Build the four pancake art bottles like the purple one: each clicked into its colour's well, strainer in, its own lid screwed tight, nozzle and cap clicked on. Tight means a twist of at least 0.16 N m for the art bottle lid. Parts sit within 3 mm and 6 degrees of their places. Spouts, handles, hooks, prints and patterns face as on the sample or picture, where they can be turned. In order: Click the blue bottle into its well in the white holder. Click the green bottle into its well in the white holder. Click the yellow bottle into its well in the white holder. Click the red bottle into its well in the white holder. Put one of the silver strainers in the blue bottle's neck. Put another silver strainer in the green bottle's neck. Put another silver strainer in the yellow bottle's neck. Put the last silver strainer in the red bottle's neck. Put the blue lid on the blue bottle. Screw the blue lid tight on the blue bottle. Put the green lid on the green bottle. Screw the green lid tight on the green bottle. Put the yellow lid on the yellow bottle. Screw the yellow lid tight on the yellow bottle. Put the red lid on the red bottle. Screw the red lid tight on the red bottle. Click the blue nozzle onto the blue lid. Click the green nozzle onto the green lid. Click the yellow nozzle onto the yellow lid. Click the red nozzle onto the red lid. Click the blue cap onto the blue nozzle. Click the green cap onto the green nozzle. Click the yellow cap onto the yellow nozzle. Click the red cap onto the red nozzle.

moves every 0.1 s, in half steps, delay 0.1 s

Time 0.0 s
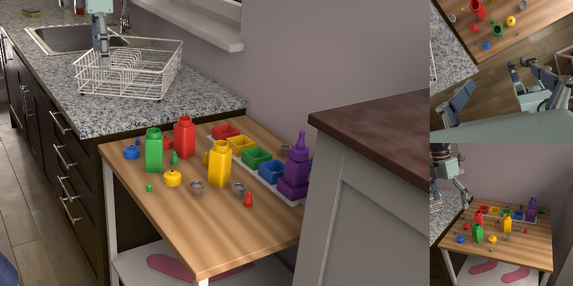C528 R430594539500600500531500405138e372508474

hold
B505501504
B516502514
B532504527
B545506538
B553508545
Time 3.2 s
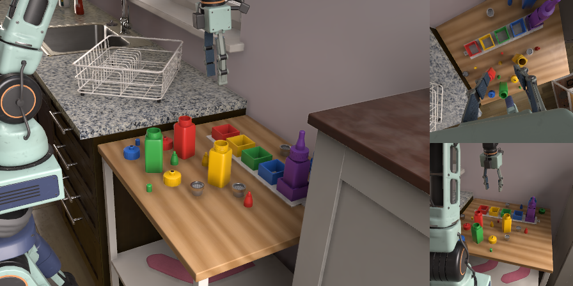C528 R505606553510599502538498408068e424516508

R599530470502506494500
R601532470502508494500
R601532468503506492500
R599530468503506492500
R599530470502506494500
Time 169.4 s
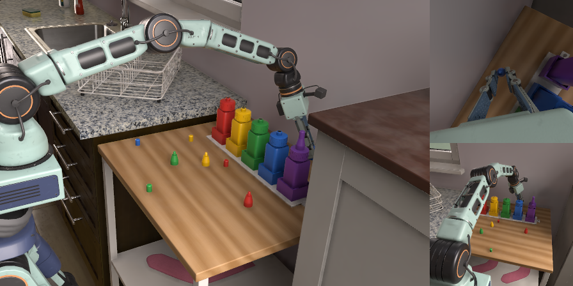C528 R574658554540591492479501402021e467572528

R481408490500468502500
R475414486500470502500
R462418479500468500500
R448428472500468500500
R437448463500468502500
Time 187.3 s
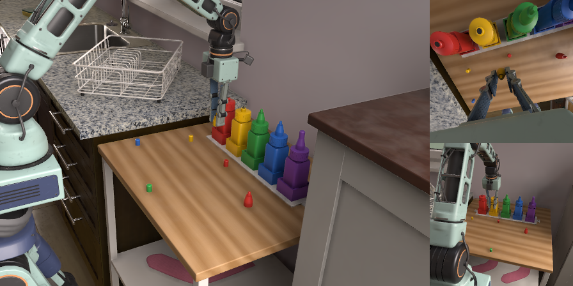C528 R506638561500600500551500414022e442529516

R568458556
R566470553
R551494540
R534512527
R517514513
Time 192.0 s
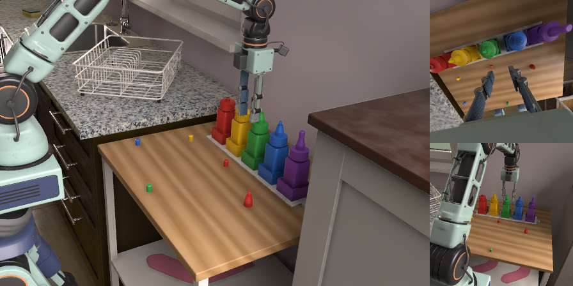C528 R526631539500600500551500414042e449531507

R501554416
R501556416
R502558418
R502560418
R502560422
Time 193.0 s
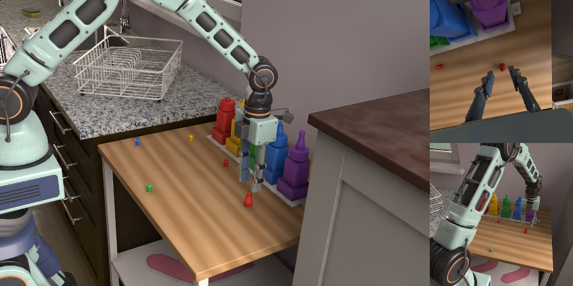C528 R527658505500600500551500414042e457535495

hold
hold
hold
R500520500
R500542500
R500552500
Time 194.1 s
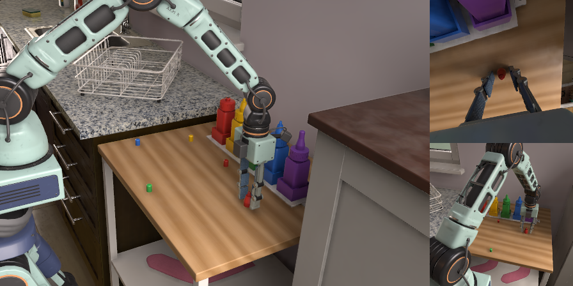C528 R527670505500600500551500414042e462541495

R500500500500500500460
R500500500500500500460
R500500500500500500460
hold
hold
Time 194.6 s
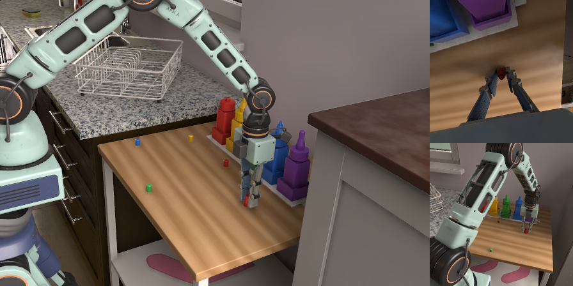C528 R527670505500600500551500414023e463541495

hold
hold
hold
R500478506
R497456516
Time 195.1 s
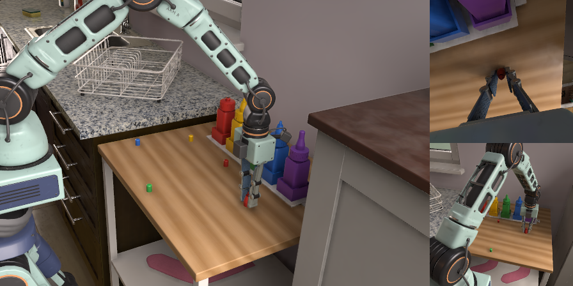C528 R527670505500600500550500414022e462540495

R493438540
R491432563
R490432579
R489434585
R489438587
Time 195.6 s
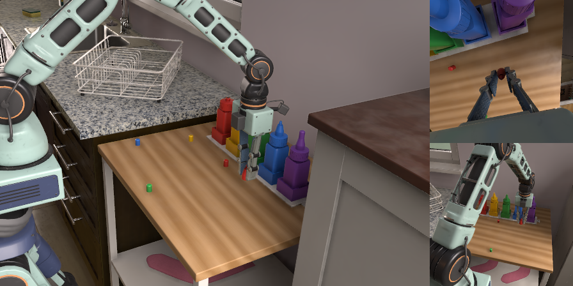C528 R525653520500600500551500414022e453533502

R489438589
R487440591
R487442591
R487444591
R489444591
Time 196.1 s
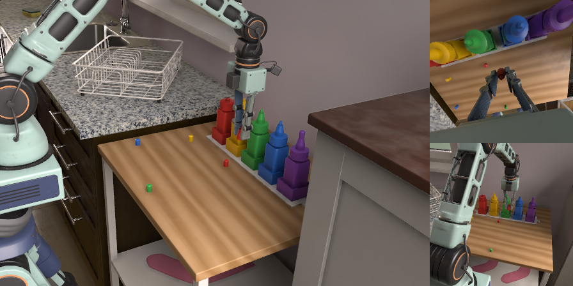C528 R521638542500600500550500414022e448531509

R489446593
R488448595
R486452595
R486456599
R486466603
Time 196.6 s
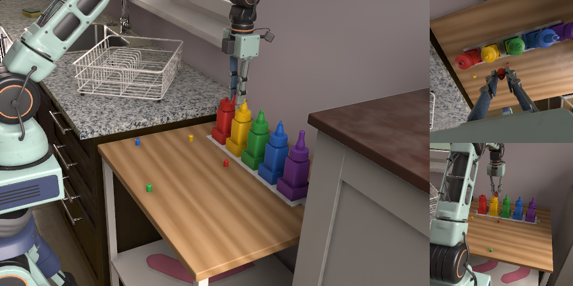C528 R517622570500600500551500414022e447536522

R488480603
R489512593
R490544577
R494558548
R498552520
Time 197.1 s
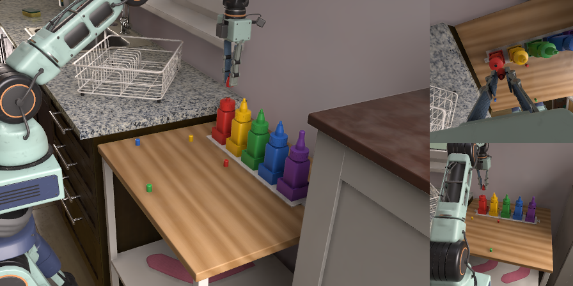C528 R514624594499600499551500414022e450550535

R502528504
R500510500
hold
hold
R500510500
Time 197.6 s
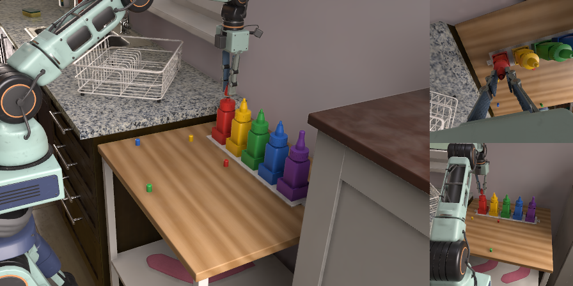C528 R514630595500600500551500414022e450551535

R500522500
R500526500
R500522500
R498522500500500502500
R498528500
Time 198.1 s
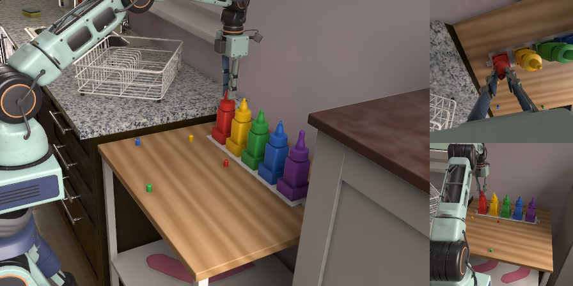C528 R514634595500600500551500414022e450551536

R498534500498500504500
R498536500
hold
hold
R498524500
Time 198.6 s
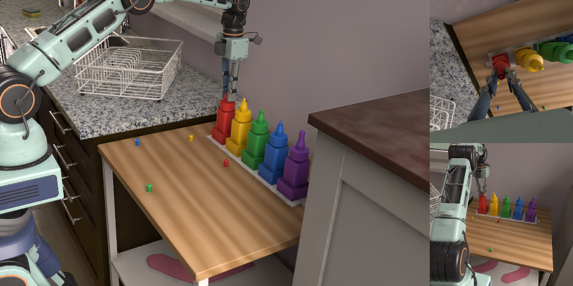C528 R514635595499600500550501414022e451552536

R498514500498500502500
R498508500
R500502500500500500500
R500498500
R500496500
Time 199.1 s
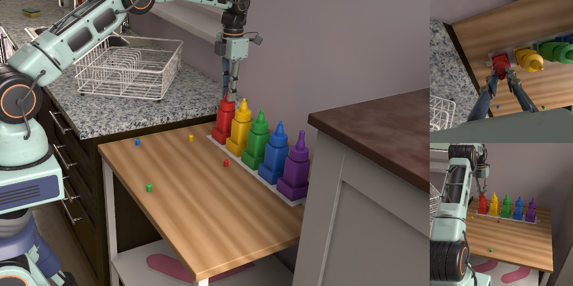C528 R514635595499600500550500414022e451552536

hold
hold
R500496500500500500514
hold
hold
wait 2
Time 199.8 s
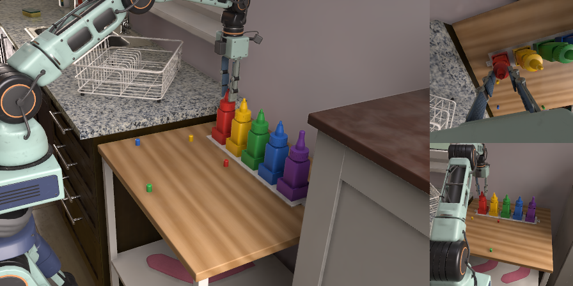C528 R514634595499600500550500414036e450552536

hold
R498478500
R492458499
R460462493
R427484486
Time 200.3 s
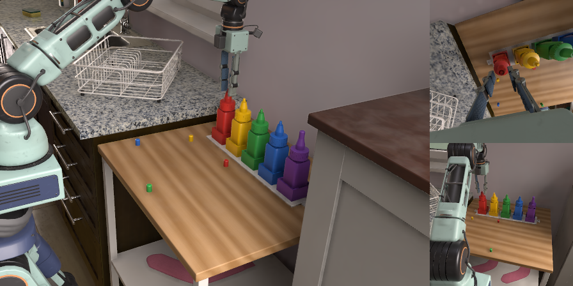C528 R510629594499600500550500414036e448547534

R407506483
R401522480500500500497
R401532480
R401536480
R401540480
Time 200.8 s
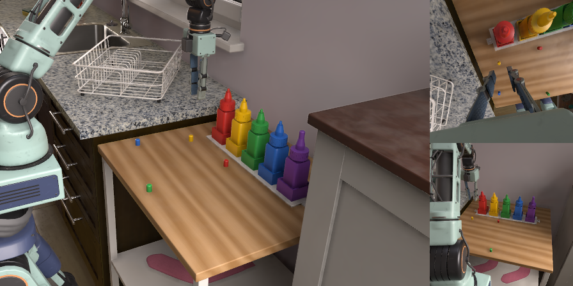C528 R484634589500600501550500414033e432529527

R403540480
R403544480
R407546483
R409552483
R413556483
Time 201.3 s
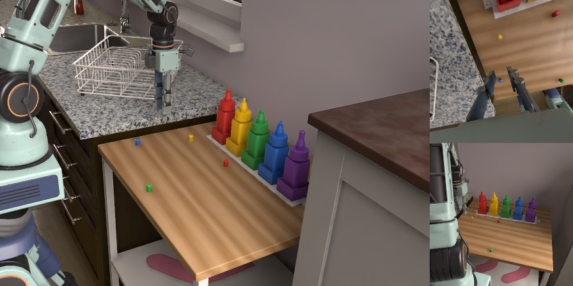C528 R458647584500600500550500414033e421523525

R425562486
R437568487
R457564491
R478550496
R492528497
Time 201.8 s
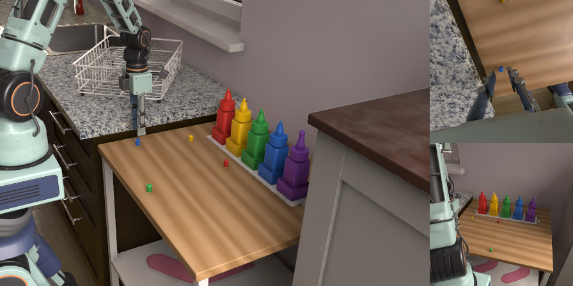C528 R444662581500600500550500414033e419524529

R498510500
hold
hold
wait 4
R500498502
hold
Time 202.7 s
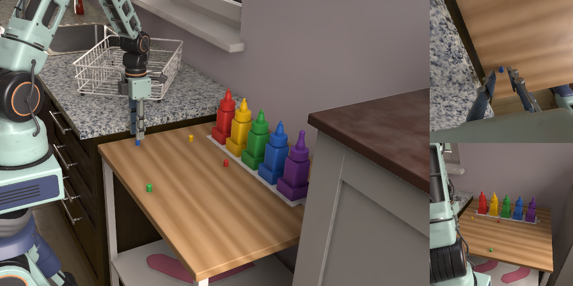C528 R444664581499600500550500414033e420526531

R500500500
hold
R500512500
R502534502
R502540502
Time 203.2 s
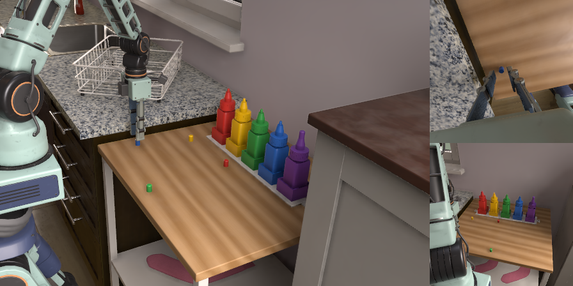C528 R444667581499600500550500414033e421527533

R500526500
R500508500
hold
hold
R500500500500498500467
hold
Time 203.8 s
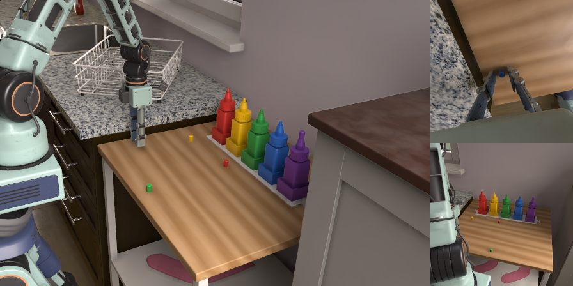C528 R444670581499600500551500414033e422529535

hold
hold
hold
hold
hold
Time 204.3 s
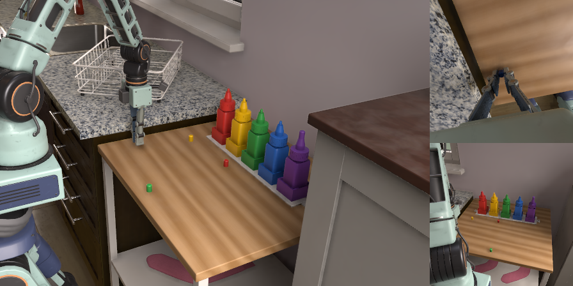C528 R444670581499600500551500414013e422529535

hold
R506480496
R517460493
R539446483
R562444473
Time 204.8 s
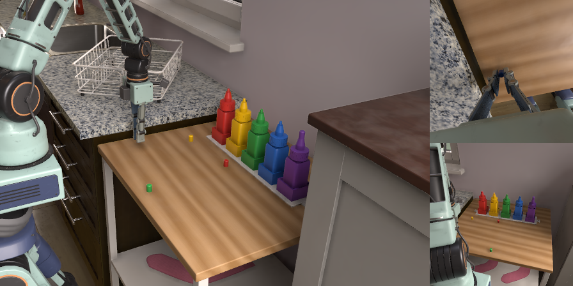C528 R446666581500600500551500414013e421527532

R579446466
R587448463
R587454463
R587456463
R589458463
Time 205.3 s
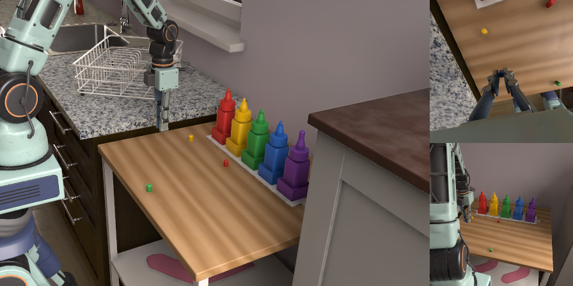C528 R466652572499600500551501414013e426522521

R591458461
R591460461
R589460463
R591460461
R591462461
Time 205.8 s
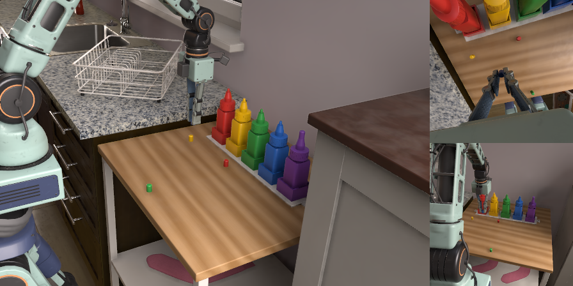C528 R493639561499600500551501414013e436524514

R591462461
R591460461
R593462461
R591464461
R593464461
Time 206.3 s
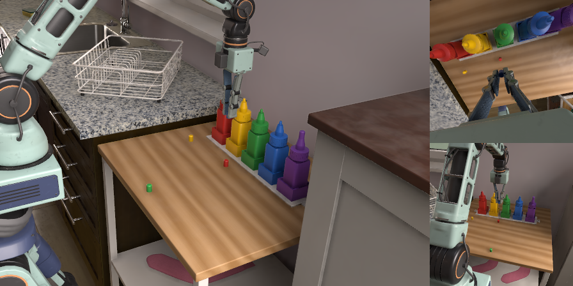C528 R518629551499600500551501414013e447531511

R593466461
R591472461
R585478465
R568492471
R550504480
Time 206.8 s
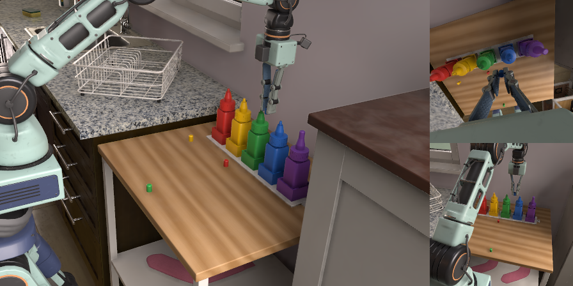C528 R541621541499600500551501414013e460543510

R527508490
hold
hold
hold
R500510502
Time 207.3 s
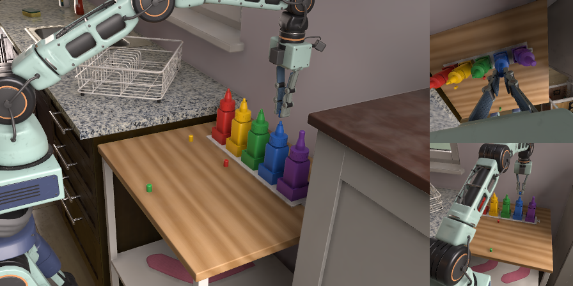C528 R547622539499600500551501414013e465549509

R500520500
R500526500
R500524500
R500522500500502502500
R500522500
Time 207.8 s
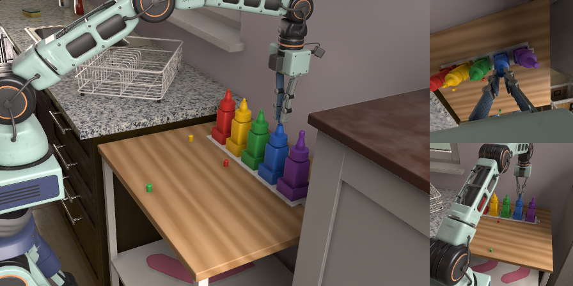C528 R548627539500600500551500414013e465550509

R500522500500500502500
R500528500
hold
hold
R500520502
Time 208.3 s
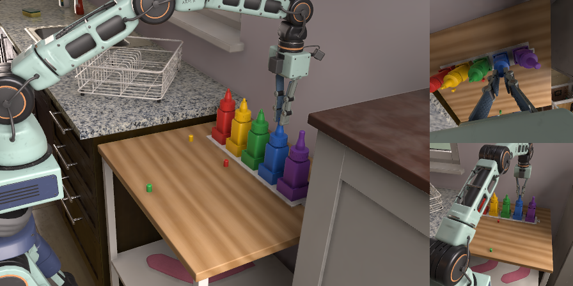C528 R548628538500600500551501414013e466551509

R500512502
R500506502500500500500
R500502502
R500498502
R500494502500500500500
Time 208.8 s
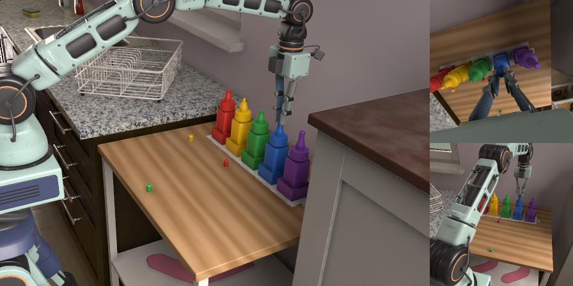C528 R548628538499600500551500414013e465550509

hold
hold
R500494500500500500514
hold
hold
hold
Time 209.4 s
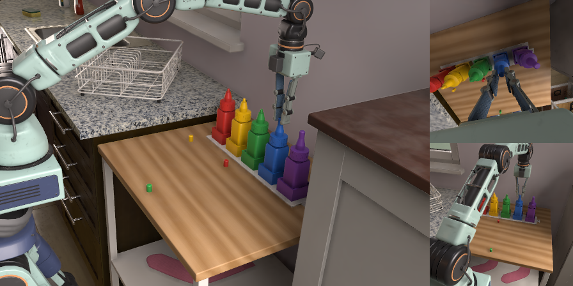C528 R548627539500600500551500414023e465550509

hold
hold
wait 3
R498502500
hold
R500500500
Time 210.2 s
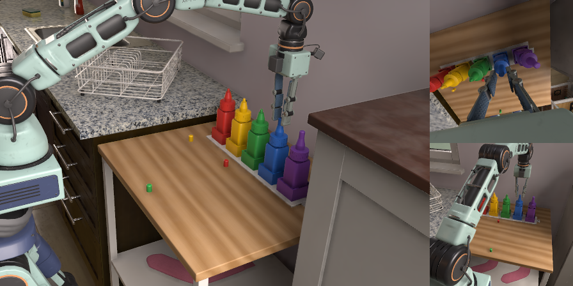C528 R547627539499600500551500414027e465550509

hold
hold
R496478498
R486460497
R455466488
R419492480
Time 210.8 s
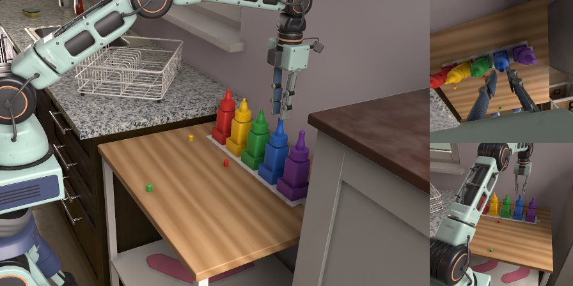C528 R545622538500600500551500414027e464548509

R400514474
R398528474500500500505
R400540476
R400546476
R402548476
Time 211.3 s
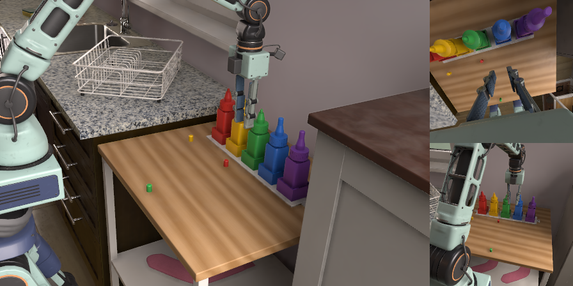C528 R516629531501600500551500414032e441523502

R404548474
R402550474500500502500
R404550476
R405552478
R406552476
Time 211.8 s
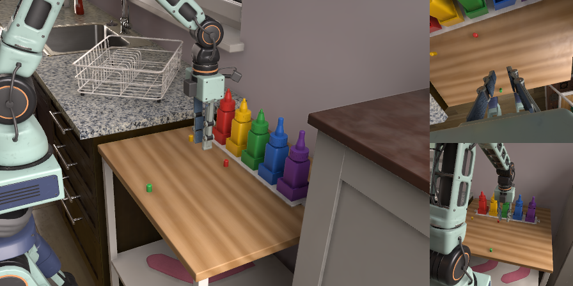C528 R490643524501600500551500414032e428516498

R408552477
R410554477
R411558479
R419558480
R441550485
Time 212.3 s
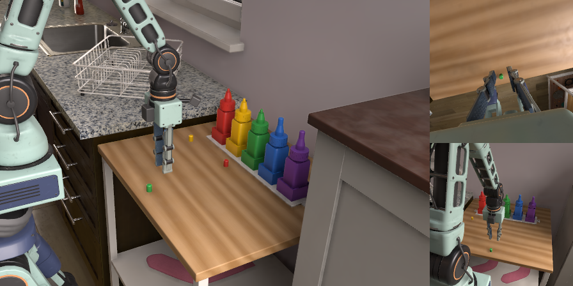C528 R468657518500600500551500414032e423514497

R463542491
R482524497
R494508498
hold
R500500500
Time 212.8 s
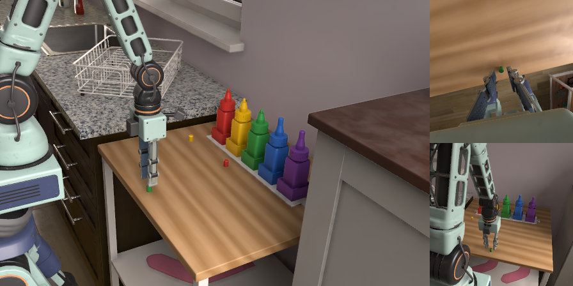C528 R461664516500600500551500414032e426515499

hold
hold
R500522500
R502542500
R502534502
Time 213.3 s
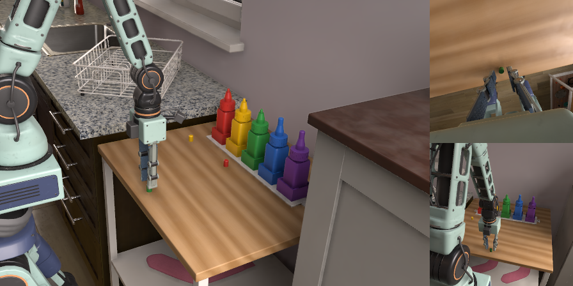C528 R461668516500600500551500414032e431517501

R500516500
R500504500
hold
hold
R500500500500500500468
hold
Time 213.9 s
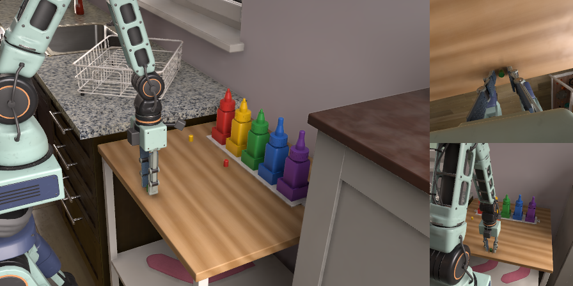C528 R461671516500600500551500414032e433519502

hold
hold
hold
hold
hold
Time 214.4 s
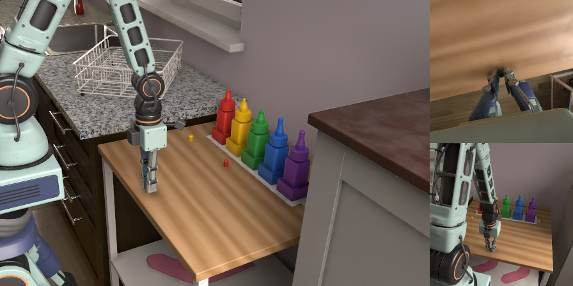C528 R461671516500600500551500414014e433519502

hold
hold
hold
R504480502
R513458507
R535442519
